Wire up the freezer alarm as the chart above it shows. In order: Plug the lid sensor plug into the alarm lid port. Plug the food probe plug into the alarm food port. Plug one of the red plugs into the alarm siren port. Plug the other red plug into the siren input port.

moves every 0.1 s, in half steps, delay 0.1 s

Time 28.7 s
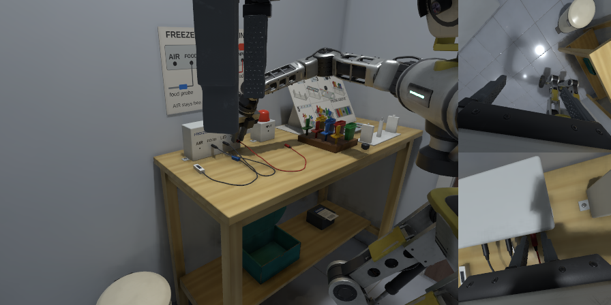C521 R508586494478593530581500559025e587516498 L503513304500600500526500597110e568476278

R498500499
hold
hold
hold
R506480494
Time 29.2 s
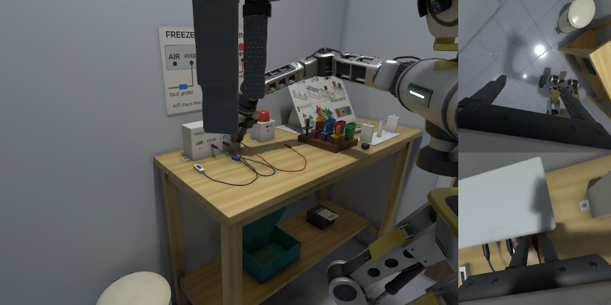C521 R508586494478593531581500559025e587515498 L503513304500600500526500597110e568476278

R518460489
R544450490500504500500
R571456497500506500500
R590470508500510500500e574484530
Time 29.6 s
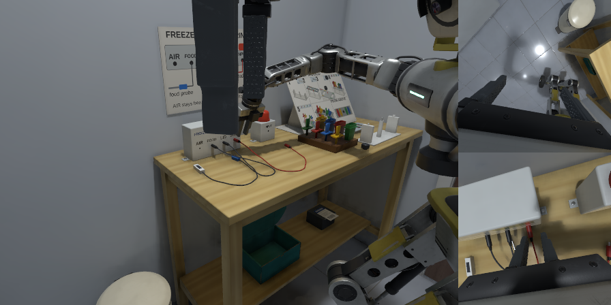C521 R514578492478592531582500557025e591513500 L503513304500600500526500597110e568476278

R600486516499512497500e586498532
R605496520499512497500e593514530
R605498520500510500500e597524525
R603506519500510500500
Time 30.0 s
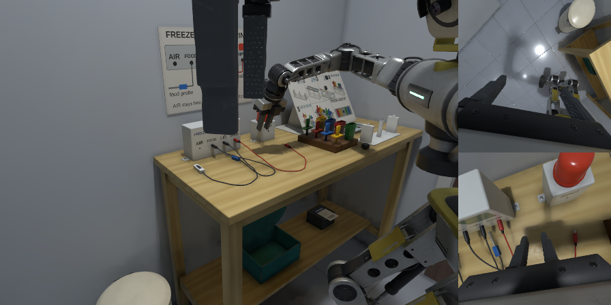C521 R536575496480593532586500551025e609512506 L503514304500600500526500597110e568477278

R600516518501512498500
R588526516501510498500
R571528514501508498500
R554526510499506497500
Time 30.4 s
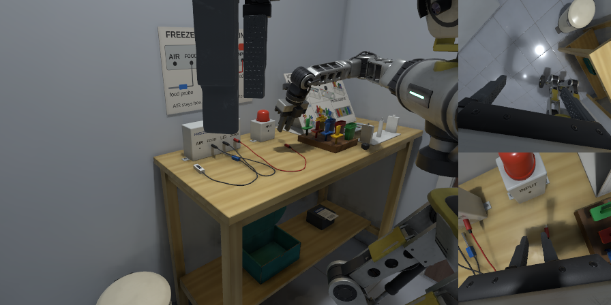C521 R555578499482592534589501545025e629520509 L503513304500600500526500597110e568477278

R538520507
R522512503500502500500
hold
R500500500
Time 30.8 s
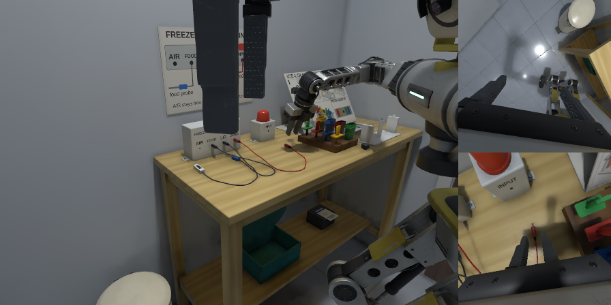C521 R562582500483593534590501543025e638525508 L503513304500600500526500597110e568477278

hold
R499502502
R497516503500502500500
R494532506
R493542508501504498500
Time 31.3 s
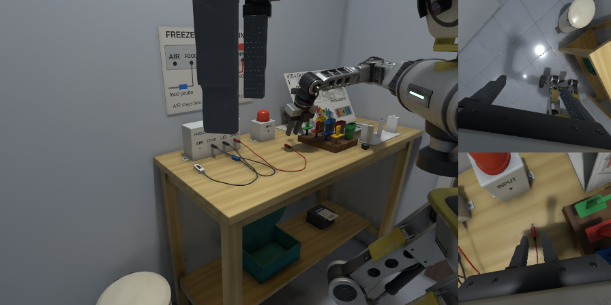C521 R562583500484593534591500542025e638525508 L503513304500600500526500597110e568477278

R493542508
R494536506500502500500
R494530504499502502500
R497524503
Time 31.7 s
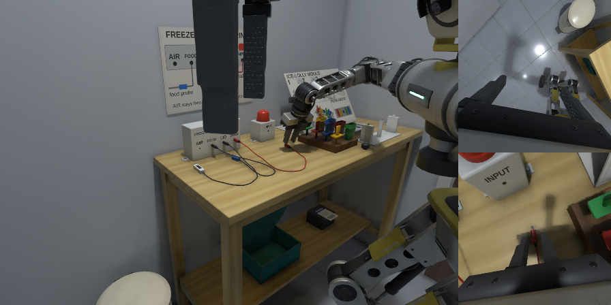C521 R560591502485593535592499540025e634524509 L503513304500600500526500597110e568477278

R497518503500502500500
hold
hold
R500500500
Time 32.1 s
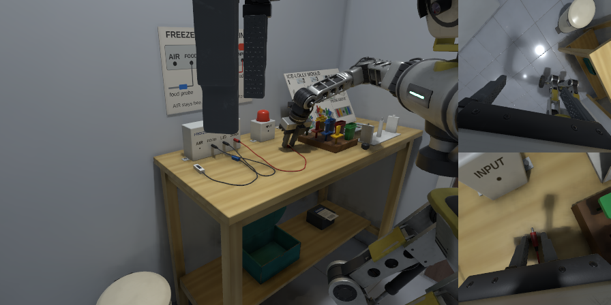C521 R560595503486593535592500539025e632524509 L503513304500600500526500597110e568477278

hold
R500500500500500500474
hold
hold
hold
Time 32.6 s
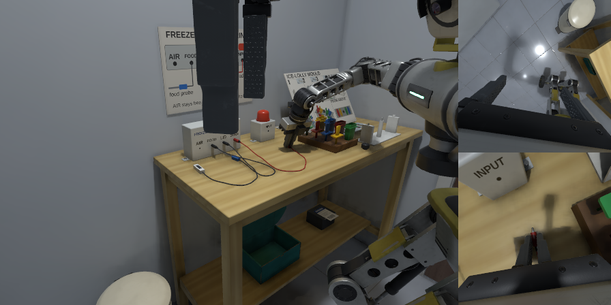C521 R560595503486593535592500539010e632524509 L503513304500600500526500597110e568477278

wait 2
R500482500
R497466503500498500500
R483456513500488500500
R471456524500480500500
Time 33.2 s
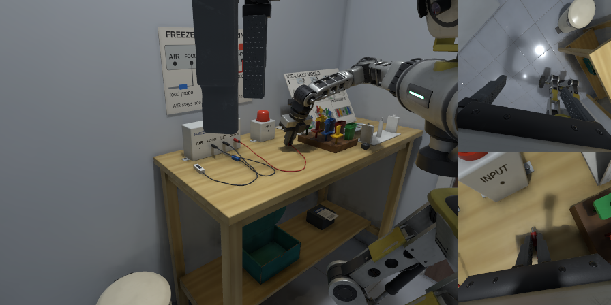C521 R559592503485593534592500539010e633524509 L503513304500600500526500597110e568477278

R461466533500476500500
R460480537500476500500
R459492539502480501500
R466502537502488501500
